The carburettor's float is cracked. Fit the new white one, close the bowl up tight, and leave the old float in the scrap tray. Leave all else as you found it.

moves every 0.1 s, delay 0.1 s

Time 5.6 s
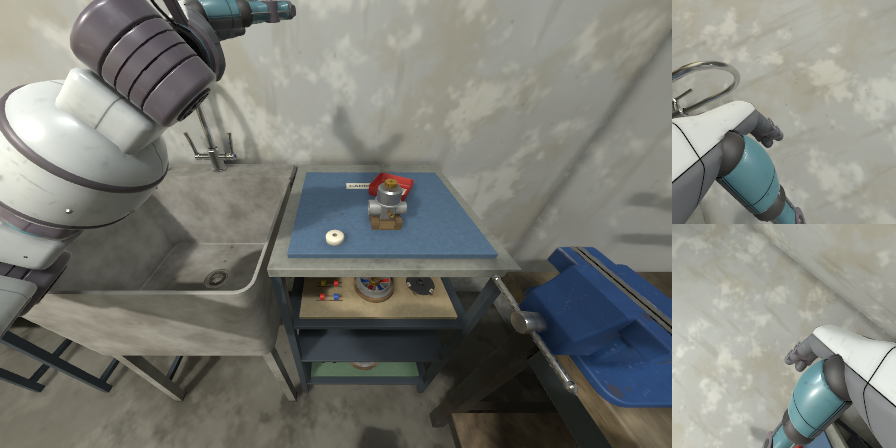C539 R613518299424498565563479574119t521486652i530630654m506630655e648560137 L463492374562484577578498437119t521513652i530370654m506370654e364572303

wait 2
R500501500 L500501500
Re499499500 Le499498497
hold
Re499497499 Le497496495
Re499497499 Le497495494
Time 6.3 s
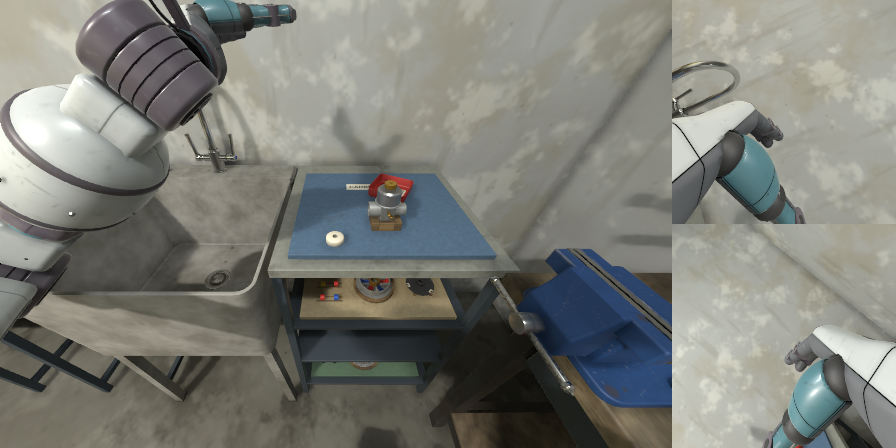C539 R613519300424498564563479575119t521486652i530630654m506630655e647561137 L463494374562484577578498437119t521513652i530370654m506370654e363573303

Re498497499 L500500500e496493493
R500501500e498498499 Le496494492
Re498497499 Le496493491
Re497497499 Le495492491
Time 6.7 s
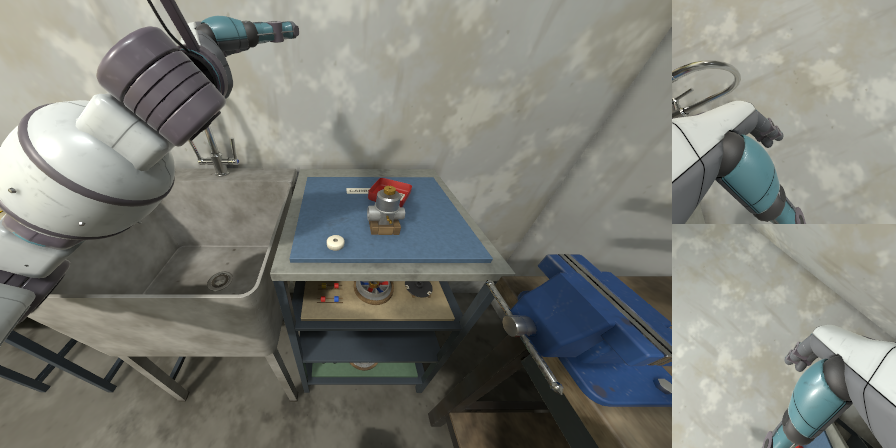C539 R613525301424498564563479574119t521486652i530630654m506630655e647565138 L463499375562484577578498437119t521513652i530370654m506370654e362575301

Re497498499 Le495491491
Re496499499 Le495490490
R501501500e495498499 Le495489489
Re495499499 Le495489489
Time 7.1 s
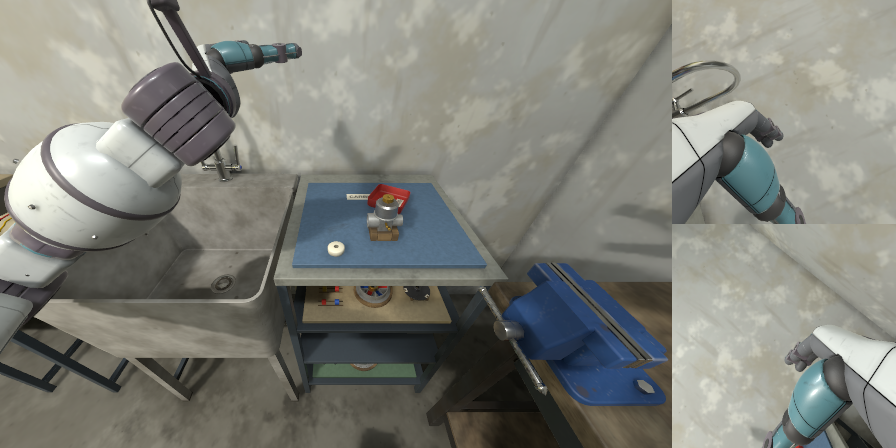C539 R614532303424498565563479574119t521486652i530630654m506630655e646572139 L463507377562484577578498437119t521513652i530370654m506370654e360578298

Re494500499 Le495489489
Re493500499 L500501501e495488489
R500501500e493500499 Le495487489
Re492501499 Le495487489
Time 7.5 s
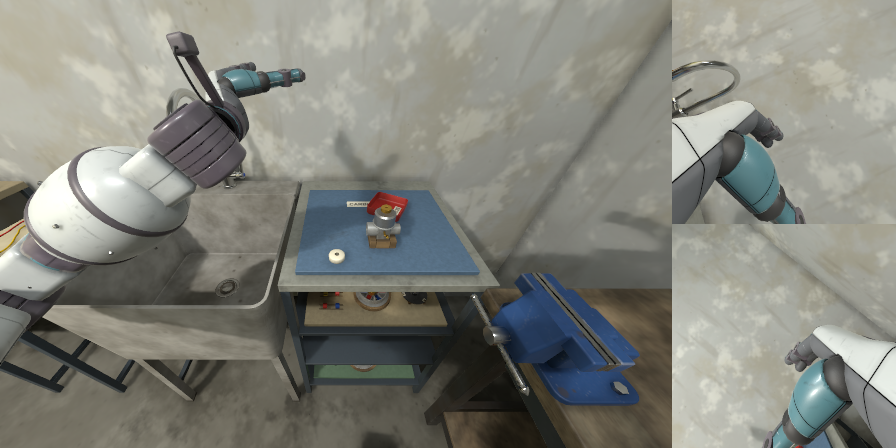C539 R614541305424498564563479574119t521486652i530630654m506630655e643581141 L464516379562484577578498437119t521513652i530370654m506370654e359582295

Re492501500 Le496487489
R500501500e491501500 Le496487489
Re490501500 Le496487489
Re489501500 Le496486489
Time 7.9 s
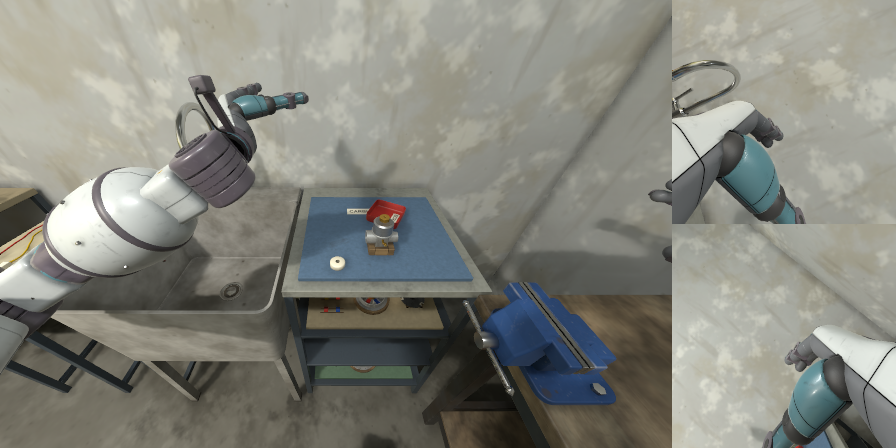C539 R614549307424498564563479574119t521486652i530630654m506630655e641590143 L464524381562484577578498437119t521513652i530370654m506370654e358586294

Re489501500 Le497485489
Re488501500 Le497485489
Re487500500 Le497484489
Re486500500 Le497483489
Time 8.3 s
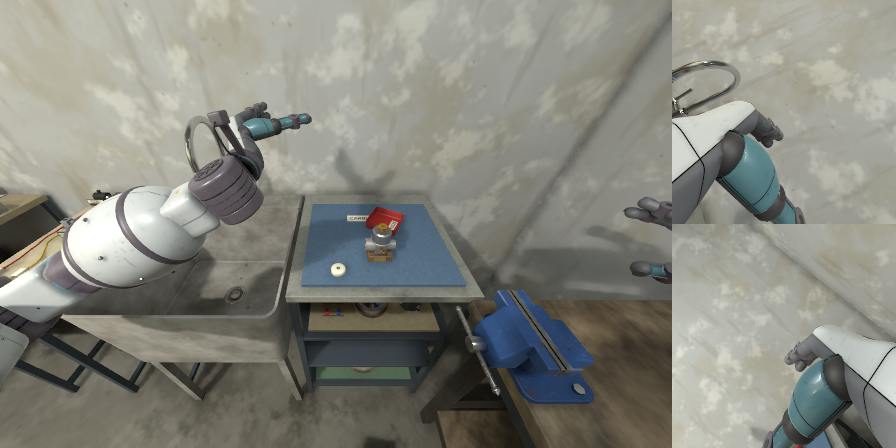C539 R615559310424498564563479574119t521486652i530630654m506630655e636601146 L465534384562484577578498437119t521513652i530370654m506370654e357590292

Re486500500 Le497483489
Re486499500 Le498484490
Re486498500 Le499483490
Re485498501 Le499482490
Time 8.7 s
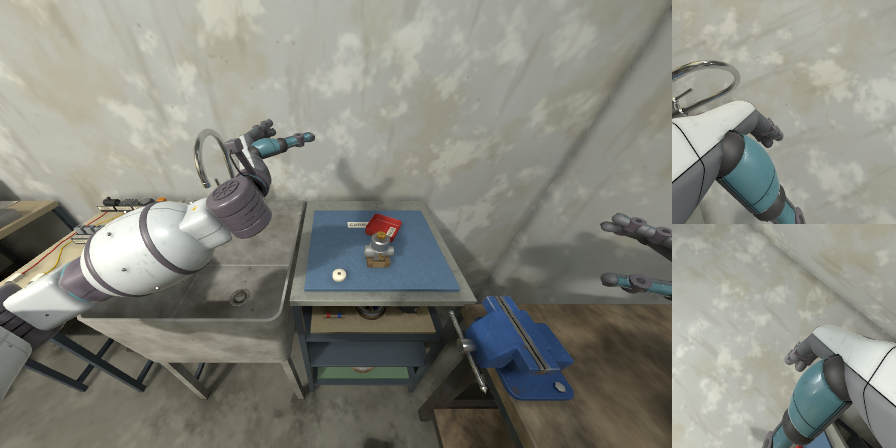C539 R616570314424498564563479574119t521486652i530630654m506630655e631612151 L466545388562484577578498437119t521513652i530370654m506370654e357593291

R500500499e485497501 Le499481490
Re486496500 L500500500e500484490
Re489496501 Le502490491
Re491497501 Le503495492
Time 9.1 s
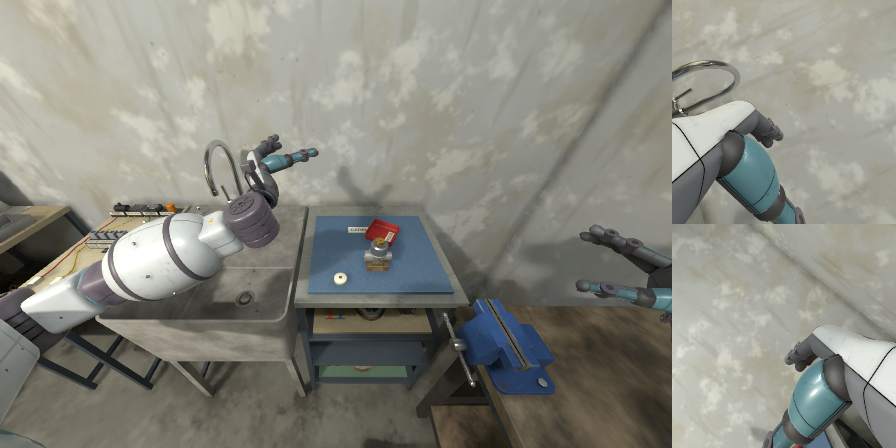C539 R617582319424498564563479574119t521486652i530630654m506630655e624624157 L467556393562484577578499437119t521513652i530370654m506370654e358597291

R500499500e493497501 Le503498493
Re495496501 L500497500e503498494
Re496496500 Le503499495
R500498500 L500498500
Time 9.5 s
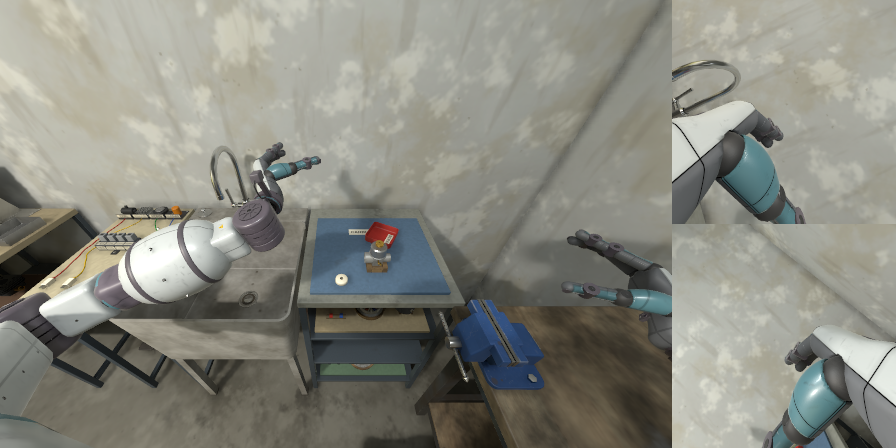C539 R618588323424498564563479575119t521486652i530630654m506630655e622628161 L468562397562484577578498437119t521513652i530370654m506370654e360602291

Re498498500 L500498500e502499497
hold
hold
hold
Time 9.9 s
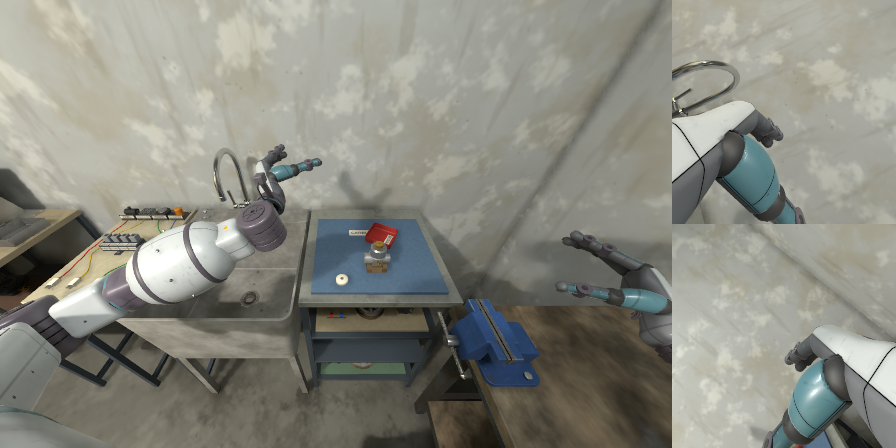C539 R618589324424498564563479574119t521486652i530630654m506630655e621630163 L468563399562484577578499437119t521513652i530370654m506370654e361603292

hold
hold
hold
Li499500500m500502500
Li497500500m500524498
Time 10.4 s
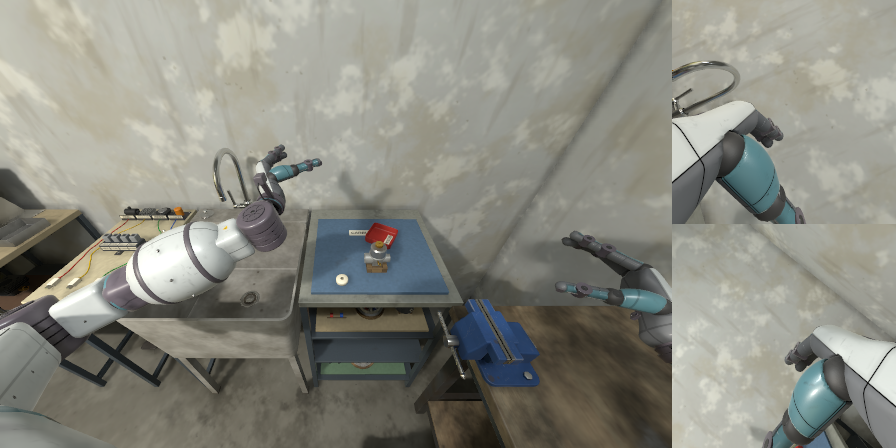C539 R618589324424498564563479575119t521486652i530630654m506630655e621630163 L468564399562484577578498437119t521513652i530370654m506370654e360603292

Li494500500m500554482
Li493500499m502566454
Lm503547449
Lm502520464
